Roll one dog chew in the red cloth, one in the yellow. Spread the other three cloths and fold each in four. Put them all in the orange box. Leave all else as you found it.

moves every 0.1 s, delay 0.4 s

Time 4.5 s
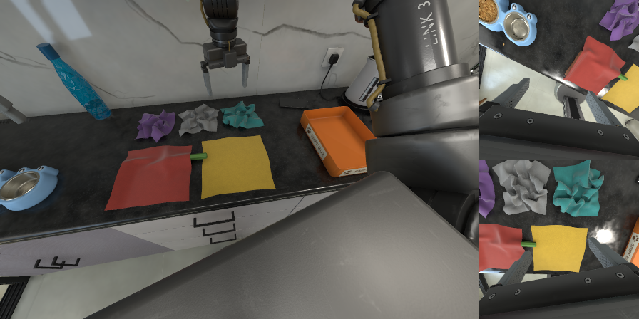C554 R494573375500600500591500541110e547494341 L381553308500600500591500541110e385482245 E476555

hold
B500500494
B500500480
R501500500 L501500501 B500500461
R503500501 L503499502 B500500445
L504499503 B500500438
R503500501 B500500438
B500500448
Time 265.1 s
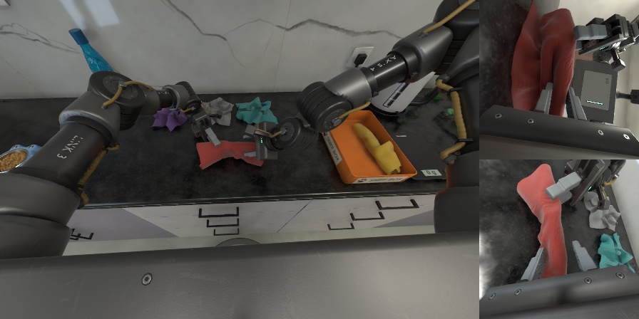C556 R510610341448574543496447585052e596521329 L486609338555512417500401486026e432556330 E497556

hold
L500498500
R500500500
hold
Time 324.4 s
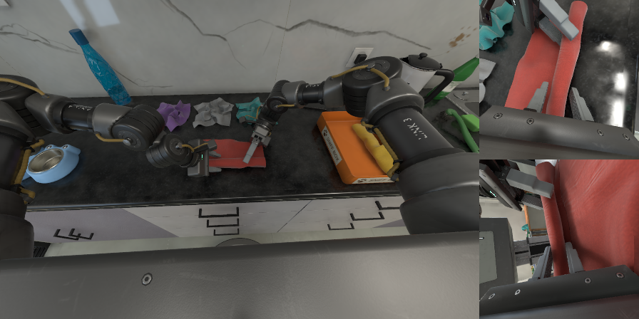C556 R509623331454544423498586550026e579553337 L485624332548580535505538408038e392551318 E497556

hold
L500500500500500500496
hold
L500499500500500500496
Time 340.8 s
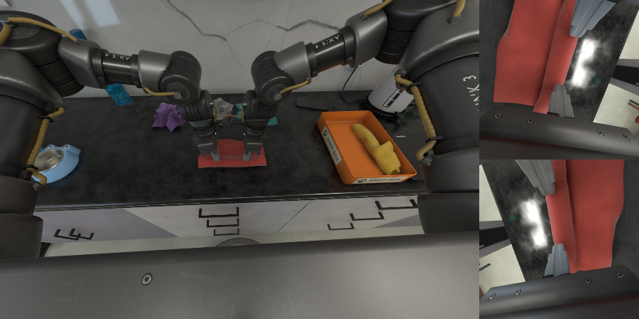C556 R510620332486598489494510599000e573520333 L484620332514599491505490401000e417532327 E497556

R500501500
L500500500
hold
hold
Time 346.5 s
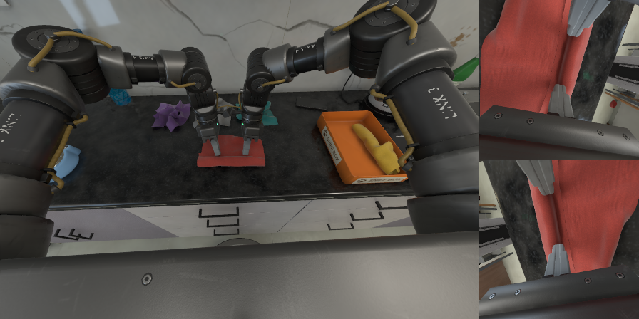C556 R509622341488593466493534594000e567527335 L484622341516593466502465406000e425537329 E497556

R500502505 L500503505
R499503505 L500502505
R499503505 L500503505
R500503505 L500503505
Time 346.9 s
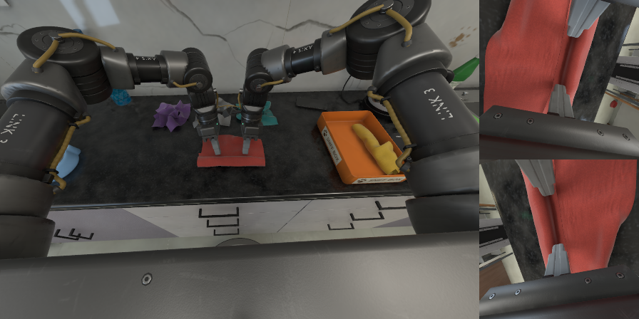C556 R509623343488593466493534594000e565528335 L484623343516593466502465406000e427538329 E497556

R500503505 L500503505
R500503505 L500502505
R499502505 L500503505
R499502505 L500503505
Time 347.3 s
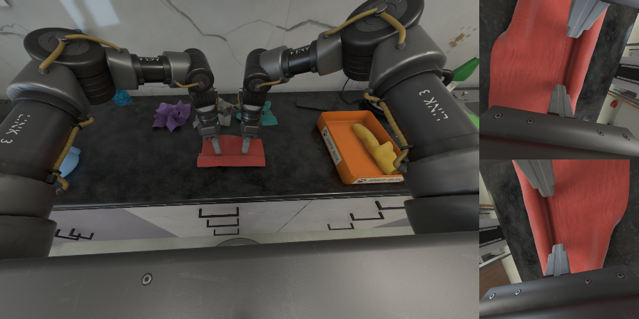C556 R509624346488593466493534594000e564529336 L484625345516593466502465406000e428538329 E497556

R499502505 L500503505
R500503505 L500503505
R500503505 L500503505
R500503505 L501503505
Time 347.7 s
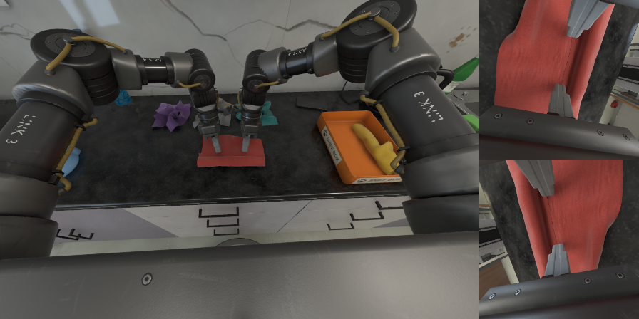C556 R509625348488593465493534594000e562530336 L484626347516593466502465406000e430539330 E497556

R499502505 L501503505
L500502503
hold
R500500500
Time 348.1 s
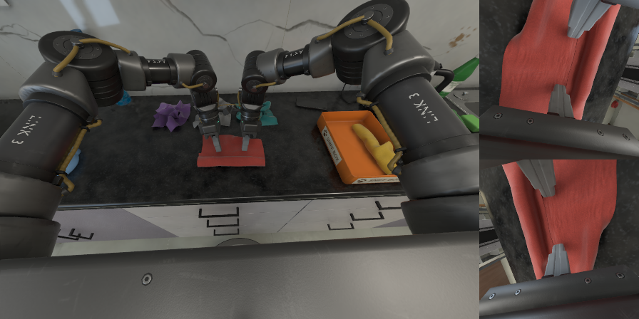C556 R509626350488593466493534594000e561531336 L484627349516593466502465406000e432540330 E497556

hold
hold
R500496500501500501510 L500494499502500499510
R501491499502501502500 L499489498503500499500
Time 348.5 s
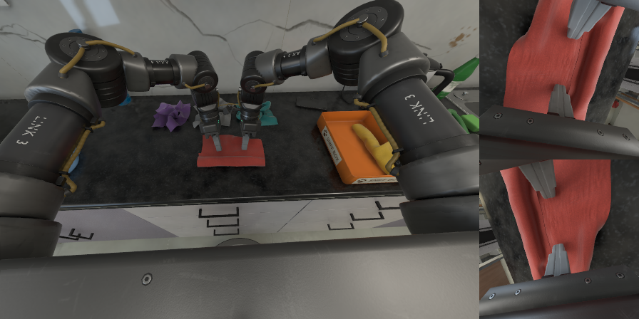C556 R508627351488593466493534594000e560532336 L484628350516593466502465406000e433540330 E497556

R501487499503501503500 L498485497504499498500
R502486497504501503518 L499485496505499497521
R503487496505501505500 L498486494507499496500
R504488493507502507514 L497488492508498494515
R505488489509502510500 L496489488510498491500
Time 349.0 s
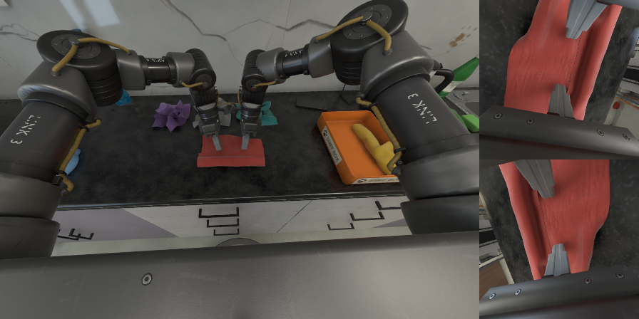C556 R509625350487593467493532594010e564530335 L483625349517593469502468405006e429538329 E497556

R506488486511503512510 L496489485512497489510
R505491484511503512500 L496490483513497489500
R505494483511503512504 L497493483512497489503
R504498483511502511500 L498498484512498490500
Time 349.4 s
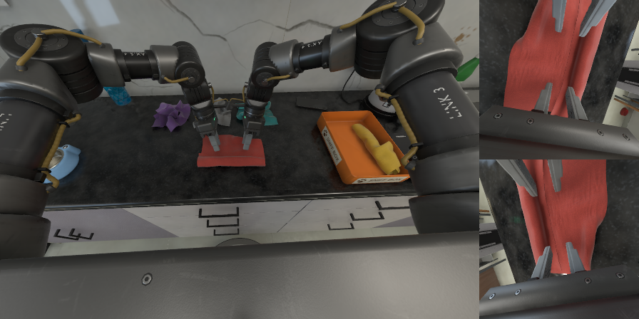C556 R510620349479595475493524597035e576527335 L483620347523595478502477403036e415537327 E497556

R504501484512501510500 L498503485512499491503
R502504483512501509500e526510494 L499505485512500492500
R502507484511500509503e523510494 L499506485512500492500
R502508486509500507500e517513496 L499507488510500494500
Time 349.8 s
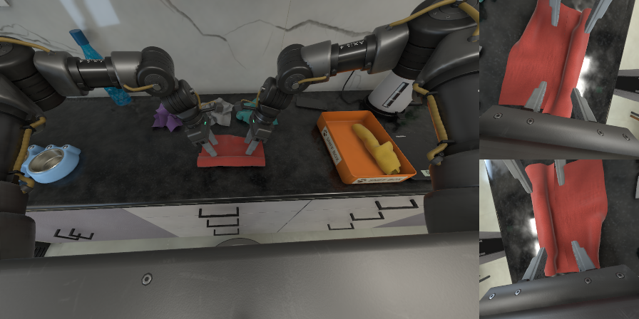C556 R512617343463593491494508600049e594528332 L481616341537593496504494400048e398540321 E497556

R502508490507500505500 L499509491507500496500
R500508495 L501508496504500498500
R498509499 L502509498
R496509501 L504509501
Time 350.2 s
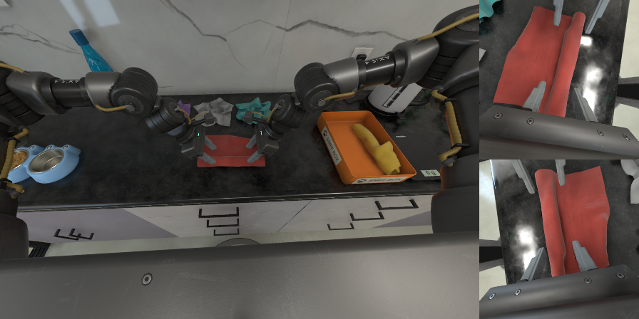C556 R513619336452588505495491599052e603532330 L481618335547587511505510401051e388546316 E497556

R495509501 L505510502
R494509501 L506509502
R494508501500500500497 L506507502e507501504
R495507501500500500497 L505506501e505502503
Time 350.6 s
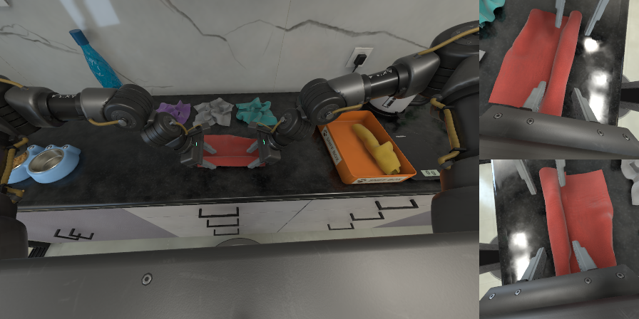C556 R512622335449586509495486599052e604536330 L481622333549586515505515401051e387550315 E497556

R496505500500500500496 L504505501500500500496e503501503
R497503500500500500496 L503504500e503502502
R498502500 Le502503501
R499500500500500500496 L501500500500500500496
